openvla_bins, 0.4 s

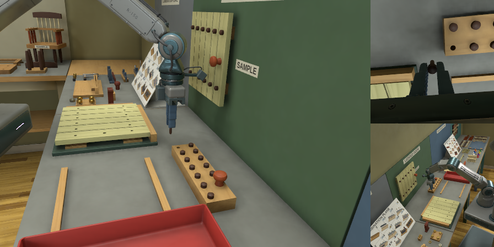R -43 -4 803, -5 92 38, 32 38 -87, 13. Base. Camera 1212, 5 -92 -38

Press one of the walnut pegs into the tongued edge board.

85 103 181 128 128 128 0 128 128 128
